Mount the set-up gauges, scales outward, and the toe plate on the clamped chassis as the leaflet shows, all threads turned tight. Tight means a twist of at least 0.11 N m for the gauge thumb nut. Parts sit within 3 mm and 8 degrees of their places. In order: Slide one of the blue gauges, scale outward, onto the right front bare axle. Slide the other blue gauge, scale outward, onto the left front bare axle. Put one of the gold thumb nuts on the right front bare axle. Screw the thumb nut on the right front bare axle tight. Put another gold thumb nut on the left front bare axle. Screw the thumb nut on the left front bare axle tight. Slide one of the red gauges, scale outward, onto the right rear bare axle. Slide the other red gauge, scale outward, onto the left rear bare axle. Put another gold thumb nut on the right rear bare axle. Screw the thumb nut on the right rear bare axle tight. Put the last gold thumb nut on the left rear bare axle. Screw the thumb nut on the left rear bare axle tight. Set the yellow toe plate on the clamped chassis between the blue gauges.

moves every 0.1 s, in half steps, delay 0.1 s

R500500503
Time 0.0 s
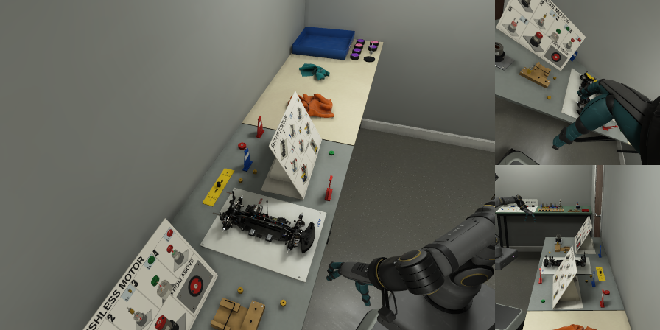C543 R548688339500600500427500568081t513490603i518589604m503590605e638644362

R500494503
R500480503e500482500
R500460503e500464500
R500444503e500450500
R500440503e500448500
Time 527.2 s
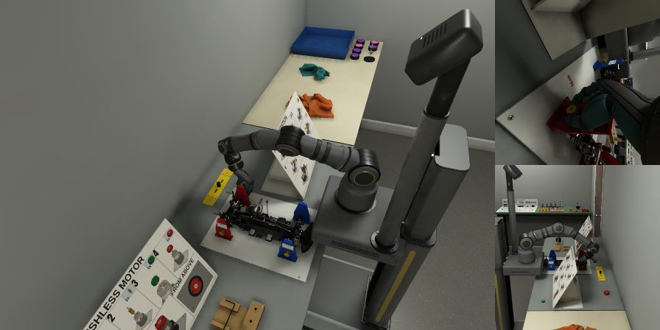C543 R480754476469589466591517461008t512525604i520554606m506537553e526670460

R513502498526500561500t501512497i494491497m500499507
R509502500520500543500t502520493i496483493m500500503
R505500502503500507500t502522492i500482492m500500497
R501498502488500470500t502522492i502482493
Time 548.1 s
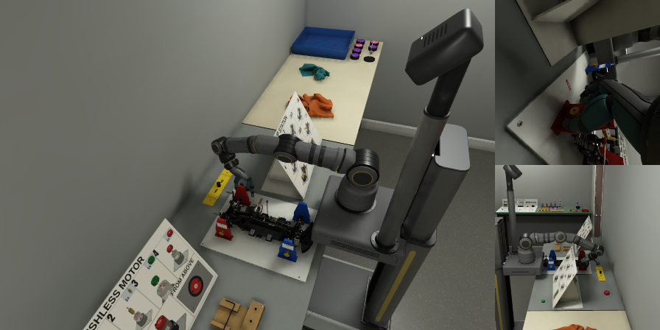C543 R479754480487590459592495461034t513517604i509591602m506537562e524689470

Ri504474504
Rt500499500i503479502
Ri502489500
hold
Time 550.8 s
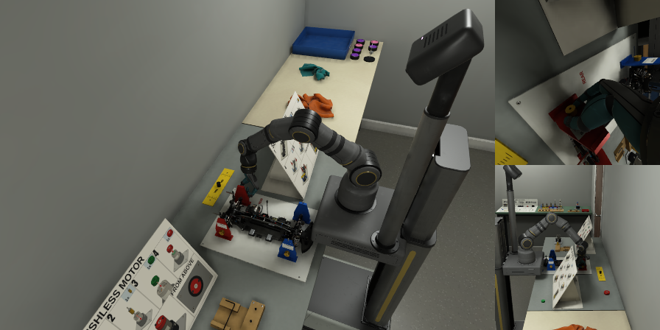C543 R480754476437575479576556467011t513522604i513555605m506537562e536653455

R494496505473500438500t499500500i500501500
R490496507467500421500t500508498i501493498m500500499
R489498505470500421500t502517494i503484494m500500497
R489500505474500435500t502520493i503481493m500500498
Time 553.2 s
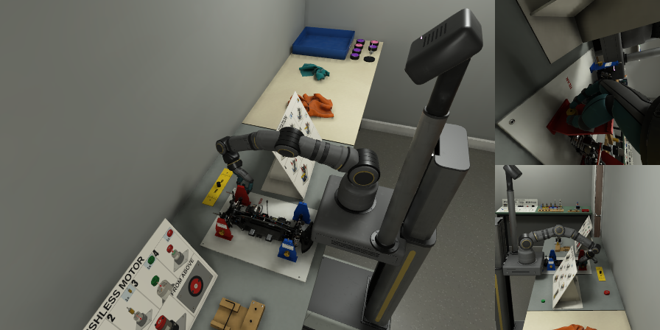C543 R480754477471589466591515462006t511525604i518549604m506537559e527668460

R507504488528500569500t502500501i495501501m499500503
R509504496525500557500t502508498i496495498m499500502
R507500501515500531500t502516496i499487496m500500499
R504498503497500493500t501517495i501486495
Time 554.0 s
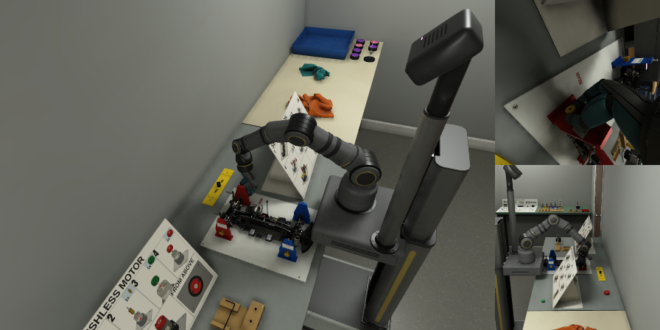C543 R480754476453584473586536464006t512526604i513552605m505537558e531660457

R494500505477500447500t501516495i501487495m500500499
R499500503492500477500t501505499i500496499m500500501
R502500499502500508500t501499500i501501500
R508500498515500537500t501499500i501501500
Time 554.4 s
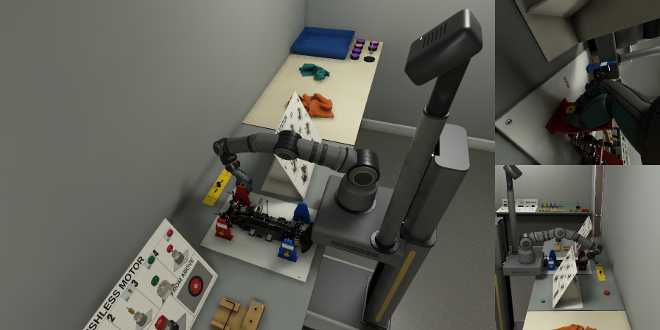C543 R479754476485590460592498461006t512526604i513552605m505537556e524682466

R510500498522500556500t500499500i500502500
R512500497528500569500t500498500i500502500
R512500497529500570500t501506499i499498500m500500505e558386450
R510502498526500561500t502514496i501489497m500500503
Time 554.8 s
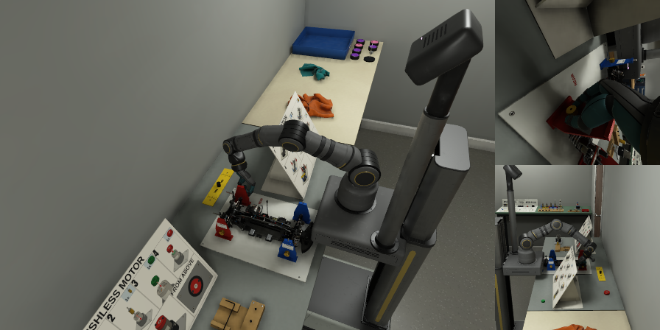C543 R480754476459586470588529463010t512524605i514555605m505537557e529664459

R509502500519500540500t502522492i502481493m500500499
R505500502504500503500t502515495i502487495
R500498504486500467500t501509498i501493498
R494496507474500435500t501511497i501491498m500500497
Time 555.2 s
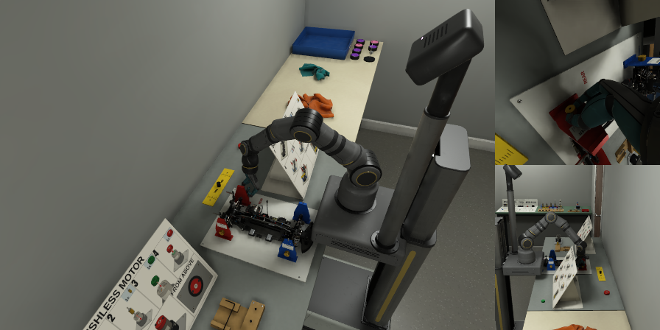C543 R480754476437575479576556468005t512527604i513552604m505537558e536653454

R493496508467500421500t501511497i501493498
R492498506470500423500t502513496i502490497
R491500504475500437500t502512496m500500498
R496500502486500467500t501505499i501496499m500500499
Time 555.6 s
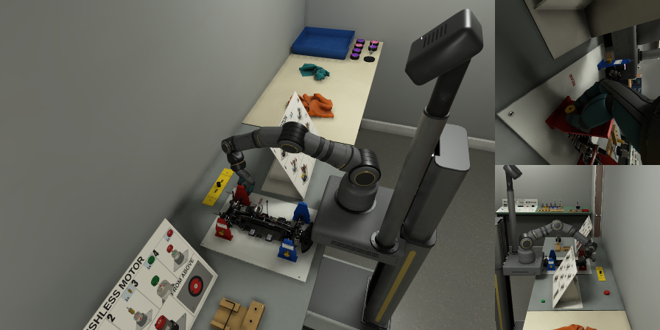C543 R479754476476590464592509462006t512527604i513553605m505537555e524678464

R503500501498502496500t500499500i499500500m500500501
R508500498511502528500t500498500i499501500
R512502497519500551500t500498500i499502500
R512502497527500567500t500498500i500502500
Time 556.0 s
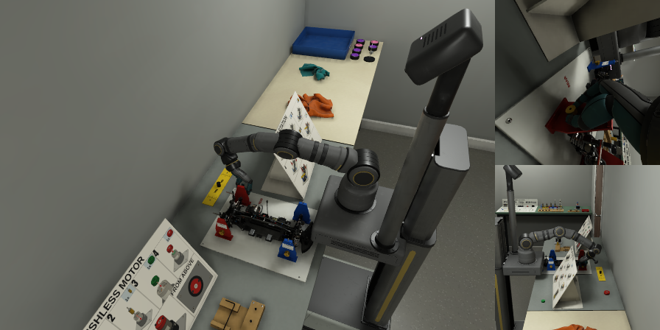C543 R479754476479590463592505461008t512525604i513554605m506537556e525677464

R512502497530500572500t501500500i500499500m500500507
R513502498528500564500t501503500i500497500m500500506
R511502499522500547500t502512497i502489497m500500503
R505500502508500512500t502519493i503481493m500500498
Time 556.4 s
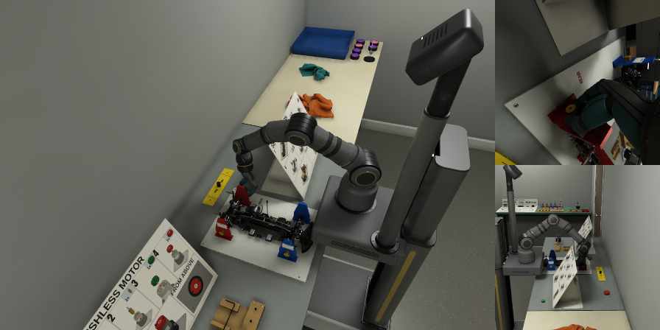C543 R480754476440577478579552466008t512525604i513554605m506537561e536653455

R502498504492500477500t503522491i504480491
R496496506478500444500i504480492m500500497
R493496508469500424500m500500497
R491500509469500420500
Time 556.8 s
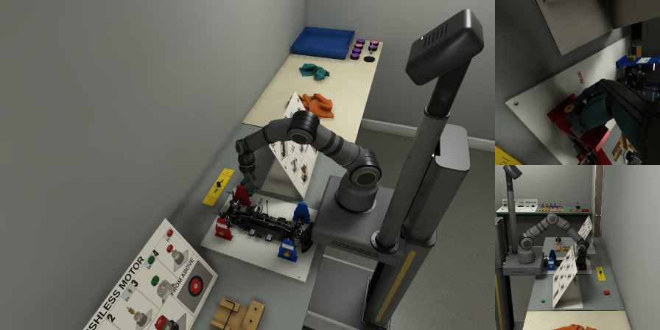C543 R480754476447581475583544465004t513527604i519552605m506537559e533657456

R487504506472500431500i493480491m500500497
R492504502481500451500t505518493i492487493
R497504499488500475500
Rt508516495i497484492m500500498
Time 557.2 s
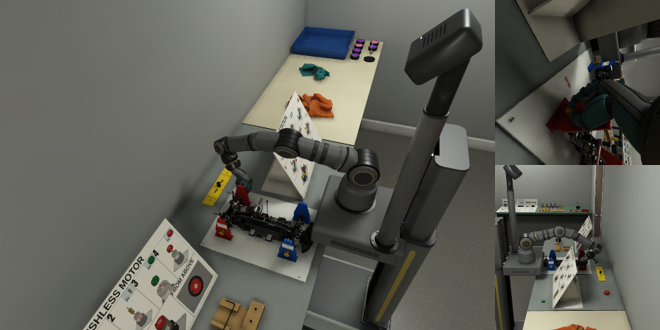C543 R479754477484591461592500461000t508531602i520549605m506537555e524681466

hold
R498500486
Rt507517494m500501499
hold
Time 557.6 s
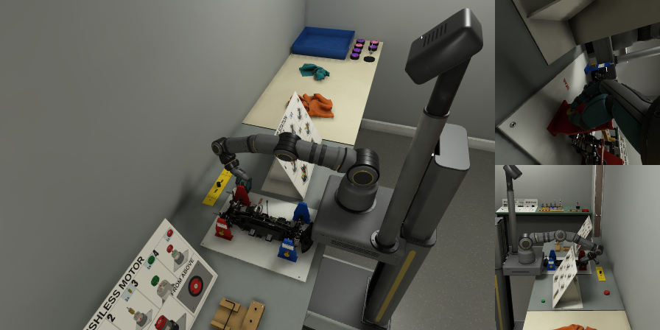C543 R480754478488590459592495461001t509529603i517549604m506537553e524685468

Rt506518493
Rt503509497i499491496
Rt500499500i499500500m500499500
Ri500501500
Rt500499500i500502500
Rt501499500i500504501
Rt501498500i500505501
Rt502491501i498512502m500500504
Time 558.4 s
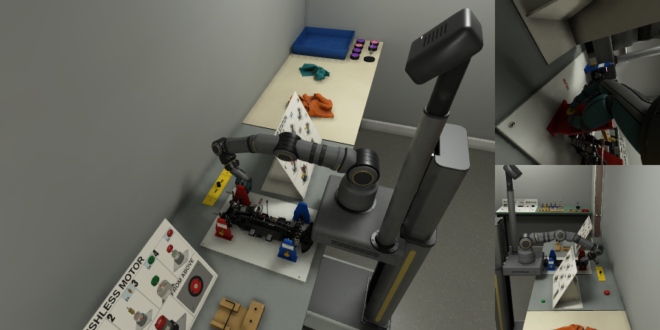C543 R480754478488590459592495461005t508526603i518549604m506537553e524685468

Rt504489501i498516502m500500505
Rt503493501i495519502m500499506
Rt502498500i495510500m500500505
Ri497499500m500500504
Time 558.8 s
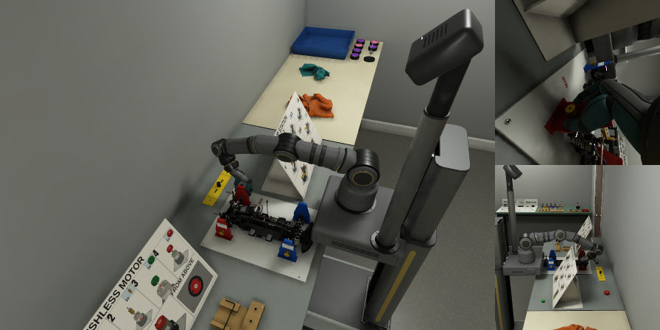C543 R479754476488590459592495461022t512517605i514566606m506536559e524685467

Ri499495500
Ri500495500
Rm500500501
hold
hold
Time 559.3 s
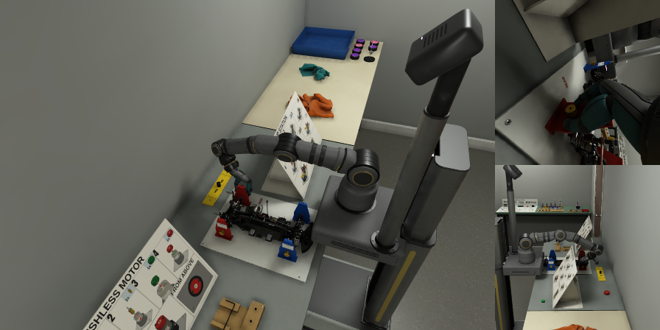C543 R479754476487590459592495461019t512517604i513562605m506536562e524685467

R503500501504500509500t500501500i500497500
R507498501509500520500t501509499i501490498m500500499
R511498499516500539500t501502500i501497500m499500500
R513498498523500553500t500499500i500502500
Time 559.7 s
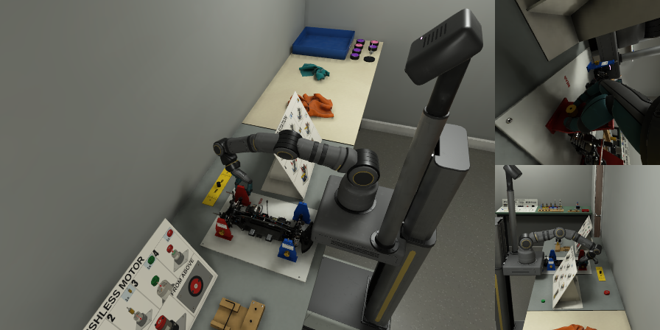C543 R479754476477590463592507461011t513522604i513555605m505536562e525676464

R512500497529500566500
R512502497531500570500t500501500i499498500e558384450
R513502498527500562500t500504500e554412464
R510502502520500543500i500496500e541444479
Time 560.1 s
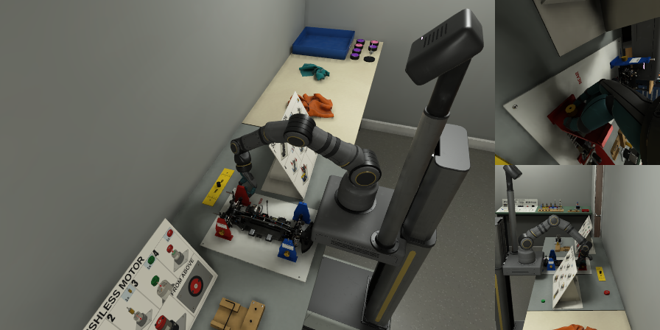C543 R480754476446580476582545465014t513520604i513558605m505536562e532659457

R505500502503500507500t500504500i500495500
R499498503488500470500t500503500
R494496505473500438500t500503500i500496500
R490498507467500421500t500503500
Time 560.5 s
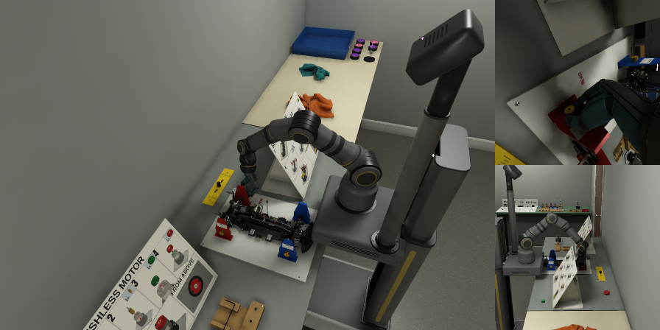C543 R480754476445580476582546465008t513524604i513553605m505536562e535654455

R490498507470500421500t500505499i501493498
R491500504474500435500t501510497i502488496m500500499
R496500502486500465500t501504499i501495499
R501502502497500495500t500499500i500501500m500500501
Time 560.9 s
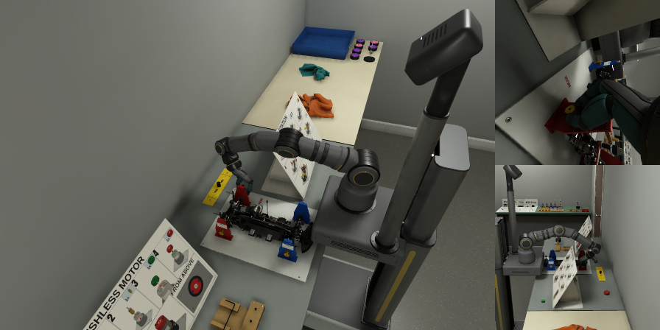C543 R479754476483590461592501461006t512526604i513552605m505536561e525677464

R506502499510500526500t500498500i499502500m500500501
R510502498519500549500t500497500i499503500
R512500497526500565500t501497500i500503500
R512500497530500572500t501501500i500499500
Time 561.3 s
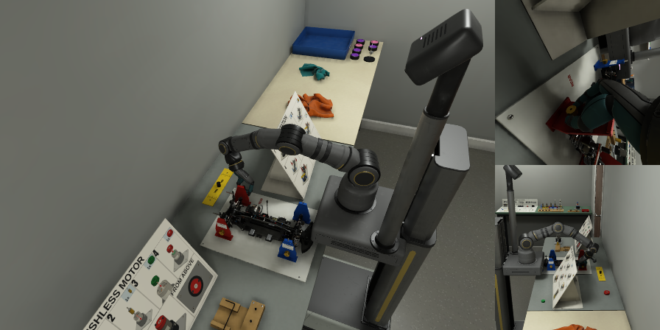C543 R480754476468588467591519462010t512523604i513555606m505536562e526672462

R512502497528500564500i501497499
R511504499524502551500t501511498i502489497m500500499
R505502502510502517500t502518494i503482493m500500497
R502498504493500481500t502521492i503479491
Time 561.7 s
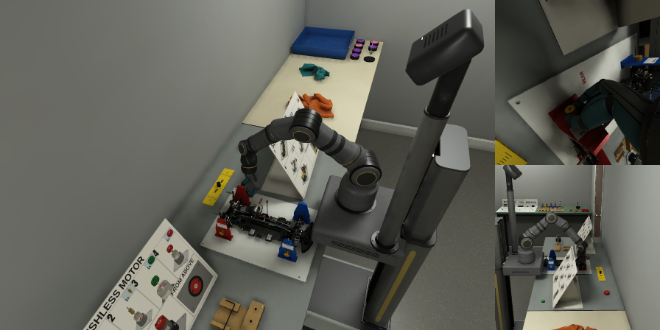C543 R480754476436574480576557468006t513526604i514552605m505536561e537652455

R496496506477500447500i503480492m500500497
R491496509469500424500m500500497
R489500510469500420500
R489502510473500429500t503519493i496480491m501500497
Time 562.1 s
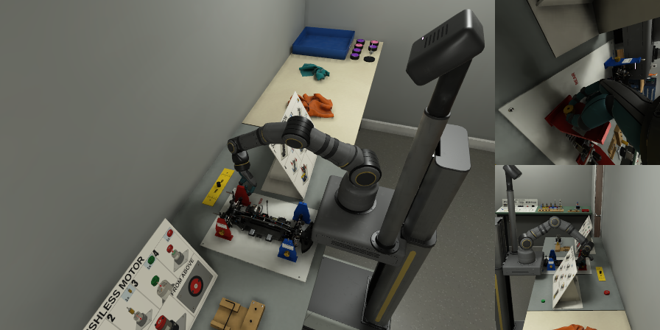C543 R480753476467588467590519462004t512528603i521552605m505536557e527668460

R494504507482500453500t502510497i495486494m500500499
R501504502493500486500t501500500i501498499m500500501
R505502497506500517500t502498500i505500500
R510502498518500542500t502498500i505500500
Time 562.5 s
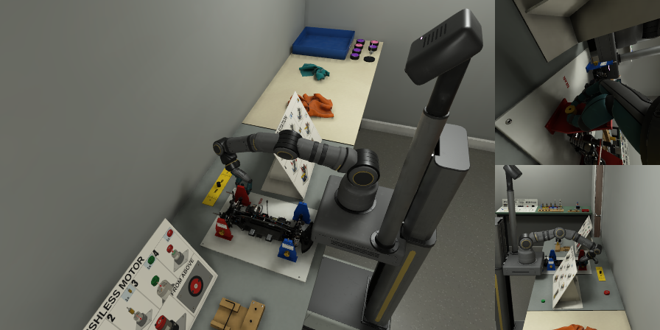C543 R479754476482590461592501461006t511526603i518553605m505536557e524681466

R512502497526500559500t501498500i503501500
R512502497530500568500t501498500i502502500
R512504497529500566500t501505500i494497499m500500504e556398456
R511504499524500555500t502514497i493488496m500500502
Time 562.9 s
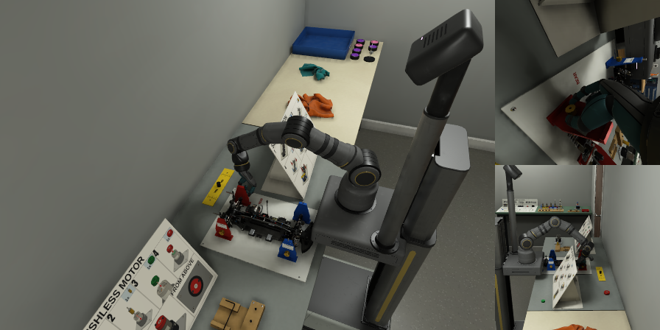C543 R480754476446581475583544465008t513525603i520555605m505536559e533657456

R507502501514500529500t502521493i496480492m500501498
R504498503498500492500m500500497
R499496503482500458500t502521492i501481492m500500497
R494494505471500430500i502481492m500500497
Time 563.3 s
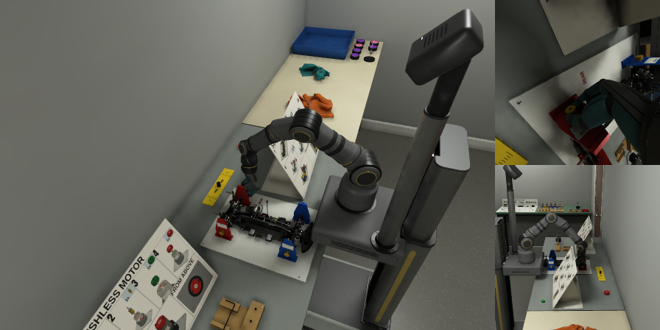C543 R480754476444579477581547465005t512527604i513552604m505536557e534656455

R492496506466500419500
R489498505469500426500t502521492m500500498
R493502503479500446500t501515495i501487495
R499502503492500477500t500504499i499496499m500500501
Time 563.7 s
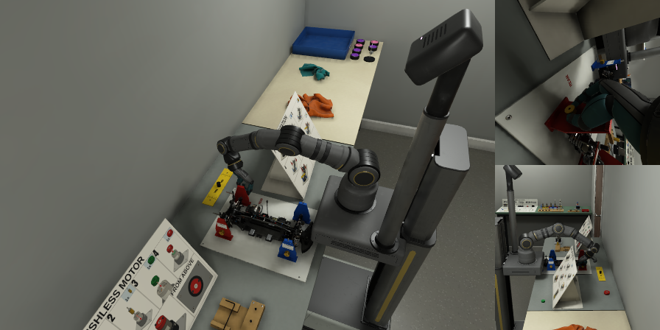C543 R479753476479590462592505461004t512527604i516552605m505537554e525673462

R504502500503500507500t500499500i499500500
R508502498513500538500t500499500i499501500
R512502497522500556500t501498500i500502500
R512502497528500569500t501498500i500502500
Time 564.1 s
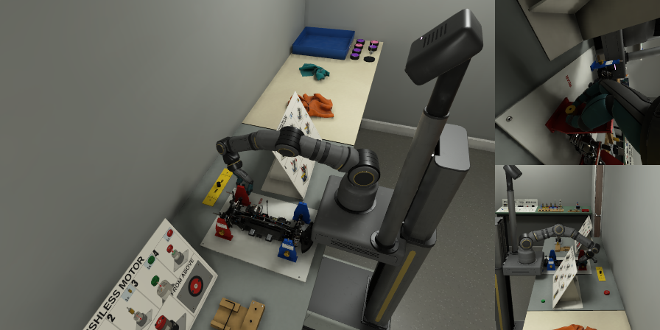C543 R480754476473590465591513461008t511525604i514554605m505537555e525675463

R512502497531500570500t501504499i499498499m500500507
R510502498526500561500t502513497i500489497m500500505
R509502500519500540500t503521493i502481493m500500501
R505500502504500503500t502521492i503480492m500500497
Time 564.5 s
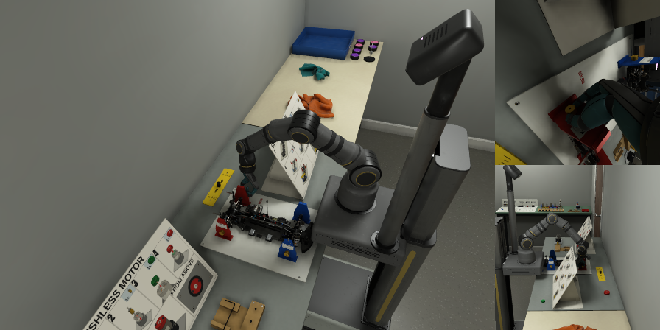C543 R480754476439576479578553467006t513527604i513553604m505536560e535655456

R500496504486500467500
R494496507474500435500t502521492m500500497
R492496506467500421500i503482493
R492498506469500424500m500500497
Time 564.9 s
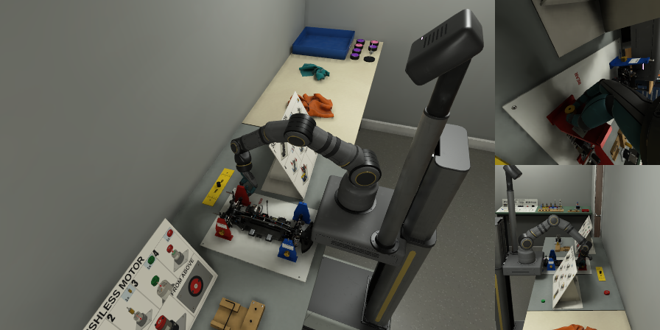C543 R480754476456585472587533463005t512527604i513551604m505536556e532659457

R491500504475500439500t503518493i503485494
R496500502487500468500t501508498i501493498m500501500
R503500501499500498500t500499500i500500499m500500502
R508500498512500530500i500501500
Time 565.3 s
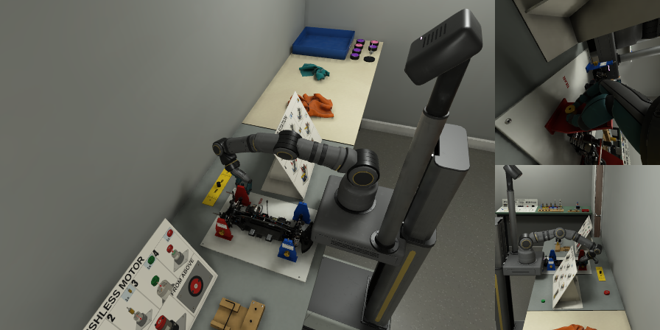C543 R479754476485591461592499461006t512526604i513552605m505537555e524681466

R510500498519500551500t500499500i500501500
R512502497526500565500t500498500i500502500
R512502497530500572500t501501500i500501500m500500506e558382449
R512502497528500564500t502511497i501492498m500500505
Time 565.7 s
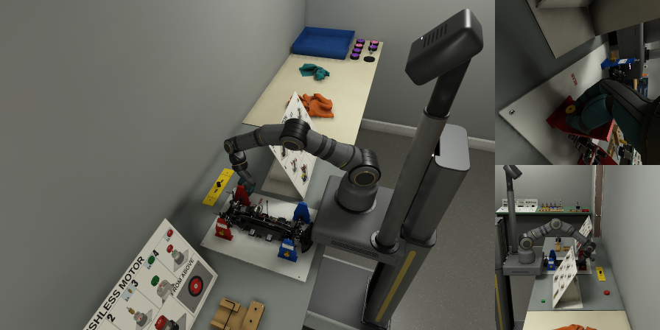C543 R480754476457585471587532463009t511524604i513555604m505536557e529665460

R509502500523500549500t503519494i503484495m500500501
R505502502506500513500t503522492i503480493m500500497
R502498504492500477500i503482493
R496496506475500443500i503482493m500500497
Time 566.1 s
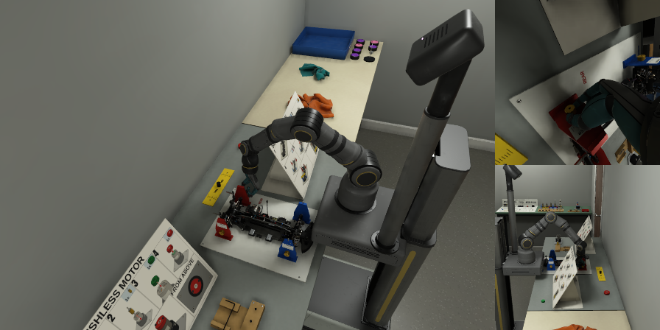C543 R480754476437575479577555468004t512527604i513552604m506536558e536652454

R492496506469500424500m500500497
R490498507469500420500
R490502507474500431500m500500498
R494502505481500451500
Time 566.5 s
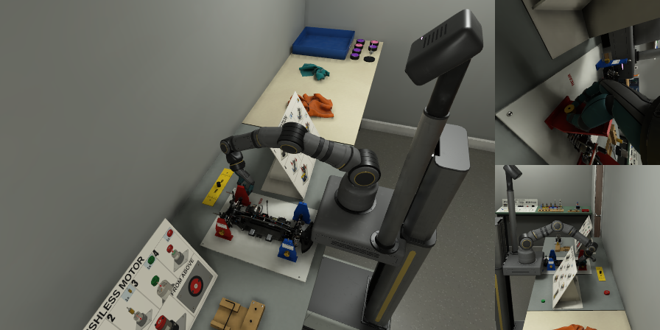C543 R479753476478590463592507461004t512528604i515552605m506536555e525676463

hold
Rt504519493i501481492m500501499
hold
R503502501499500498500
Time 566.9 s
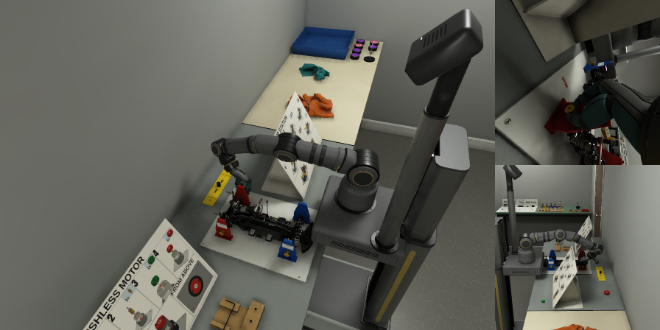C543 R479753476487590459592496461004t512528604i514552605m506537554e524684467

hold
hold
hold
R504504500502500510500t502510497i501490497
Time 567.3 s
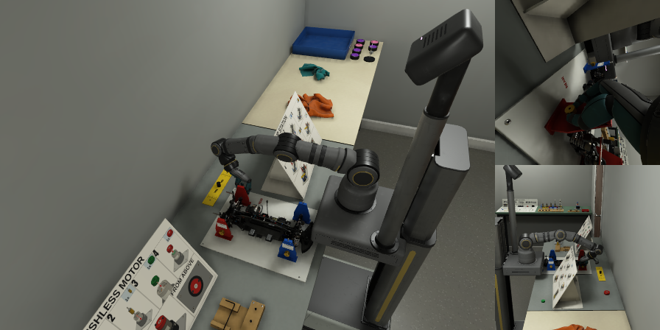C543 R479753476488590459592495461005t512528604i514552605m506537553e524685467

R506504499508500521500t500501500i500500501
R511502499516500539500t500499500i500501500
R513502498523500553500t500499500i500501500
R514502496529500566500t501499499i501501499
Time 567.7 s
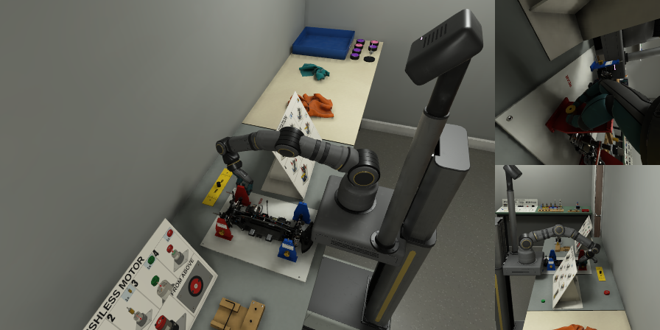C543 R479754476474590464592512461008t511525604i513554605m506537553e525676464

R514502496531500570500t502503500i500497500m500499509
R512504497526500561500t502513497i501489497m500499507
R509504500519500544500t502520493i502481493m500500502
R504500503503502507500t502523491i503480491m500500497
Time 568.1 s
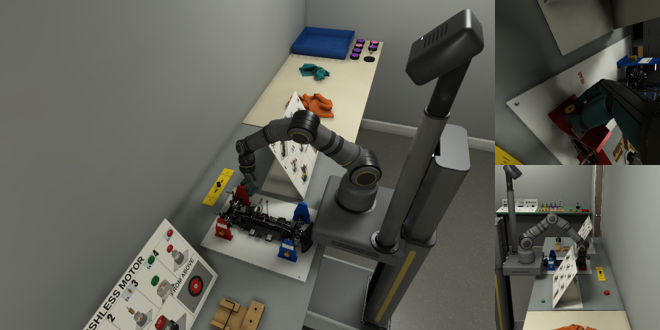C543 R480754476440577478578553467006t512526604i513552605m506536560e534655456

R500496504488502470500
R494496505475500439500m500500497
R492496506467500421500
R492498506468500422500m500500498
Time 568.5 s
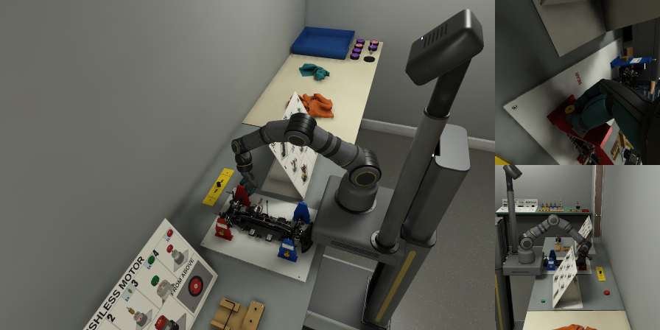C543 R480754476454584472586535463005t512527604i513551604m506536556e532658457

R492500506474500435500t503520493i503483494m500500498
Rt501509498i501492498m500500499
R503502501498500496500t501500500i500500499m500500501
R508502498510500526500t501499500i500500499
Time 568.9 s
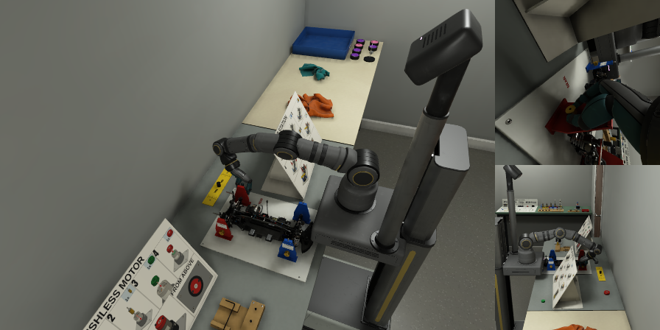C543 R479754476485591460592498461006t511526604i513552605m506536554e524681466

R510502498519500551500t501499500i500501500
R512500497526500565500t500499499i500502500
R512500497530500572500t502501500i500503501m500500505
R512502497528500564500t502510498i501493499m499500506
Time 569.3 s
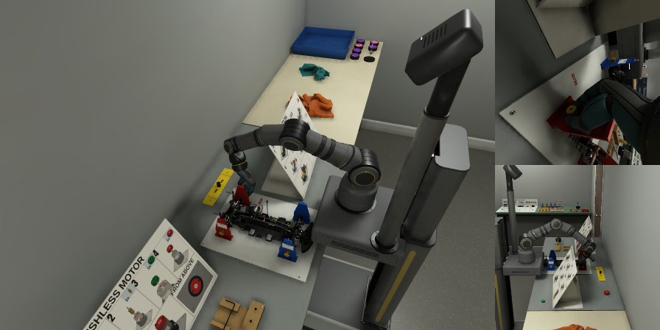C543 R480754476452583473585537463009t512524604i513555605m506536557e531660458

R510504498523500549500t503518495i503484495m500501502e545436474
R506502499509500515500t502522492i503480492m500500498
R502498504493500481500
R496498506477500447500t503522491m500500497
